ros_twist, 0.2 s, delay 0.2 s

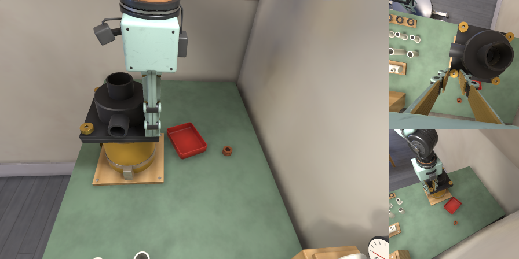R 631 -557 229, 2 3 -100, 100 5 2, 33. Camera 250 -584 581, 70 -13 -70, -10 -99 9

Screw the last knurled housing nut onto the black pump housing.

twist: {linear: {x: 0.000, y: 0.000, z: 0.000}, angular: {x: 0.00, y: 0.00, z: 0.00}}
gripper: {position: 0.000}
